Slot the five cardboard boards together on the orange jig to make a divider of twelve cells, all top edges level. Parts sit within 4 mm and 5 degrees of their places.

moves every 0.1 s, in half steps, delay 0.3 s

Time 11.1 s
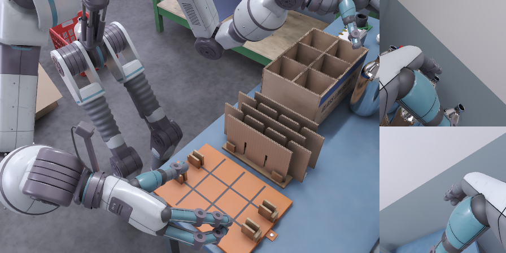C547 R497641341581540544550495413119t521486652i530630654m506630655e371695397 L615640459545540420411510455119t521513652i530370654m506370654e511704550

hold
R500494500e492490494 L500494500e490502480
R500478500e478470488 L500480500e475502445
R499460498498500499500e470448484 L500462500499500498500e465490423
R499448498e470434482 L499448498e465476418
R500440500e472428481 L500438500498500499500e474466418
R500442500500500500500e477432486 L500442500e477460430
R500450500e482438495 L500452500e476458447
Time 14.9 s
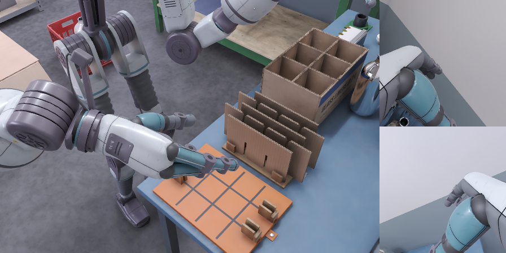C547 R502613349578548541552488415070t522494653i522614654m508554593e357651391 L615611459545540420411509455119t521514652i530370654m506370654e488676508

R555512594467486510500t500511500i500489500
R553518595467484508500t500511500i500489500
R551526594466484506500t499511500i500489500
R547532588468482503500t500511500i501489500
R543536583469480501500t500510500i501489500
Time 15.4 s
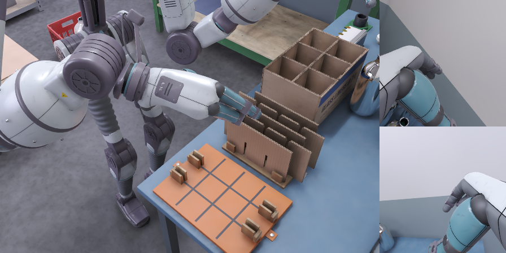C547 R516616373567567532563470428045t522510653i522597654m508554593e367653389 L615611459545540420411509455119t521514652i530370654m506370654e488676508

R539540574469480501500t500510500i501489500
R536544565470480503500t500510500i501489500
R531544555470478505500t500510500i500496500
R527542548470476505500t500510500i500496500
R520542540473476506500t500511500
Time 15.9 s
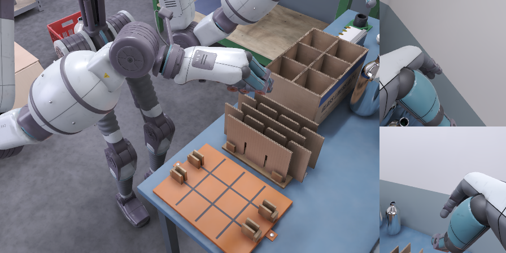C547 R527625395561576520574453452021t521526653i523580655m508554593e375657391 L615611459545540420411509455119t521514652i530370654m506370654e488676508

R517542535475474507500t500506498i501492498m500500498
R515538529474474510500t500499500i500499500m500501500
R516538525474474510500t500500501
R513538523476474509500t500501501m500500501
R511538517476474511500t500502500i500499500
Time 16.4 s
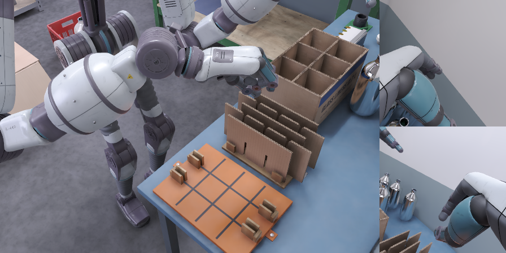C547 R533638407552585510585449486003t521539652i524571654m508554592e380652385 L615611459545540420411509455119t521514652i530370654m506370654e488676508

R509534516476474511500t501513496i502488496m500500497
R508534514476474511500t500502500i500501500m500500499
R508536514478472511500
R508534512479472513500m500500502
R505534511477472513500m500500501
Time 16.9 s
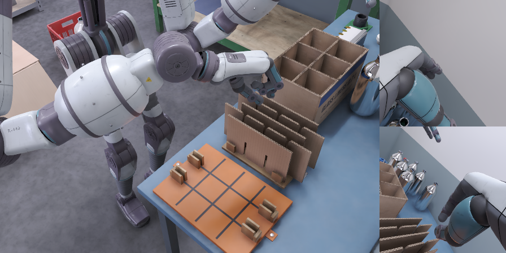C547 R536648411544590501589457515000t522545652i525568653m508555592e384645377 L615611459545540420411509455119t521513652i530370654m506370654e488676508

R505534511477472513500
R505536511479472513500
R507534508479474513500
R507532508480474510500
R504528507482476510500
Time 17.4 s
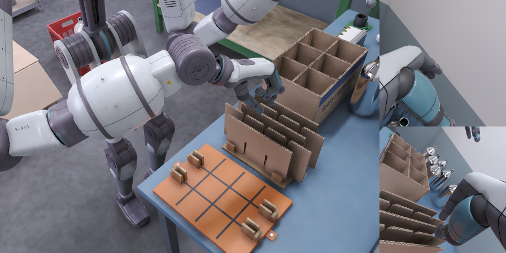C547 R537658414535593491585473545003t521542653i524575655m508555593e392636368 L615611459545540420411509455119t521514652i530370654m506370654e488676508

R502522506488482508500
R501514504493490506500 L500500500
R501508502497494503500
hold
R500498500500500500500
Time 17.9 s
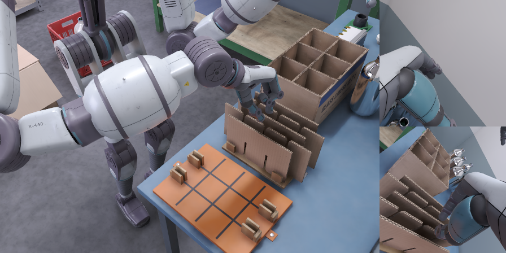C547 R538665416530594483575488565003t521542653i524575655m508555593e400630364 L615611459545540420411509455119t521514652i530370654m506370654e488676508

hold
R500502500
R503516503
R509532508
R509542510500502500500
R511544507
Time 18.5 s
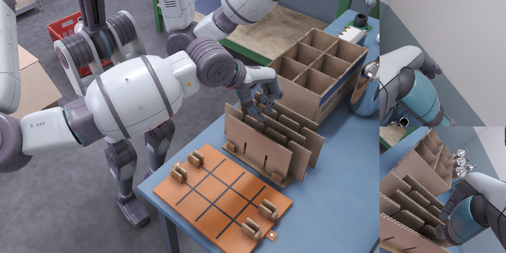C547 R538666416529594482574489566003t521542653i524575655m508555593e401630364 L615611459545540420411509455119t521514652i530370654m506370654e488676508

R506542507
R502536501t500503500i500499500
R500530500t500506500i500496501
R498528501
R498518501t500505500i501495500
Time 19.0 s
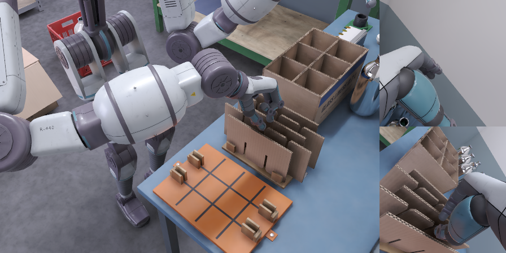C547 R540676418529594482575489565003t521542653i524575655m508555593e402635368 L615611459545540420411509455119t521513652i530370654m506370654e488676508

R500506500t500505500i501493500
Rt500502499i501495499
Rt500506497i501492497m500500497
Rt501511495i502488495m500499496
Rt501513495i502488495
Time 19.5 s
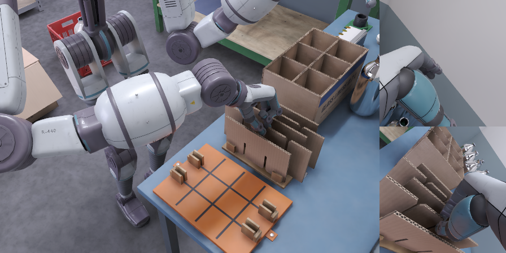C547 R540682418529594482575489565000t522548654i524570656m508555593e401637369 L615611459545540420411509455119t521513652i530370654m506370654e488676508

R500496500m500500496
R500484500i502488496m500500496
R500470500t501512496m500500496
R500454500t502513496m500500496
R500446500t502508498i502491497m500500496
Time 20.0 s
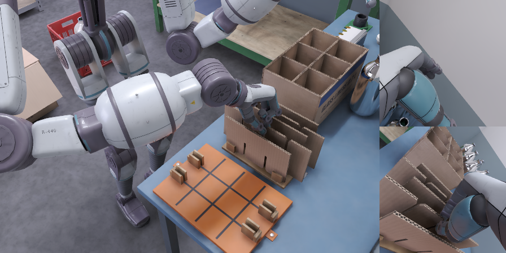C547 R540681418529594482575489565000t522549652i525568655m508554589e401637369 L615611459545540420411509455119t521513652i530370654m506370654e488676508

R500450500t502504499i501495498m500500496
R500466500
R500482500m500501498
Rt501505499
hold
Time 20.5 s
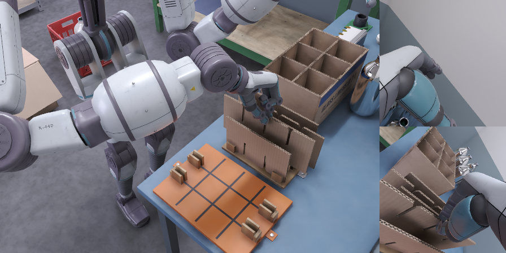C547 R540670418529594482575489565000t521549653i525568655m508554582e402633366 L615611459545540420411509455119t521514652i530370654m506370654e488676508

hold
R500482500
R500462500
R502436499
R500418500
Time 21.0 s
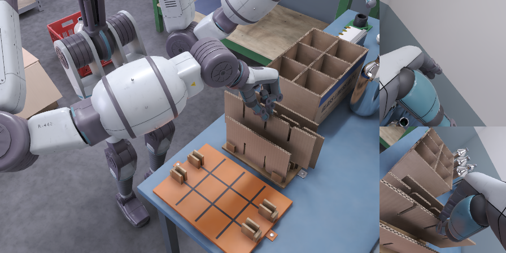C547 R540668418529594482575489565000t521549653i525568655m508555580e403632366 L615611459545540420411509455119t521514652i530370654m506370654e488676508

R494406493
R482408482
R460438457t502506498i501494498
R440470437499502502500t502507498i501492498m500501499
R427492422t502508497i501491497
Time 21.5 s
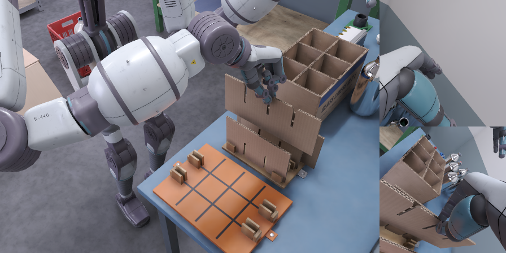C547 R540650417529594482575489565000t521549653i525568655m508555580e406625361 L615611459545540420411509455119t521513652i530370654m506370654e488676508

R425498422499502502500t502504498i501494498
R427502422499502502500t502506498i501493498
R429502423499502502500t502508498i501492498
R429514423499502502500t502510497i501491497
R431530429499502502500t502506498i501496498e413468501
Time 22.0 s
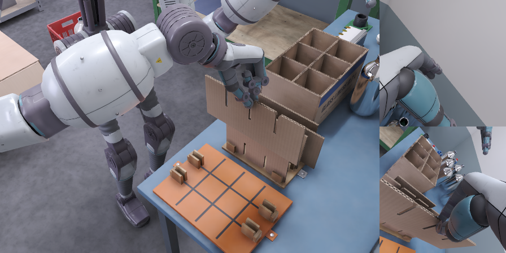C547 R522642399528594480576491564000t522548653i525568655m508556579e383614354 L615611459545540420411509455119t521514652i530370654m506370654e488676508

R443556440499502502500
R458578456
R478588475499500502500i501494498
R493582490t502504499
R499564498t502505499
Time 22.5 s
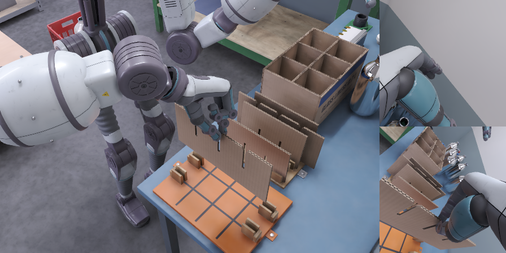C547 R506648382526594479577493563000t522549652i525568655m508556579e364609355 L615611459545540420411509455119t521514652i530370654m506370654e488676508

R498542501
R498518501t502507498i501493498
Rt501505499i500495499
hold
hold
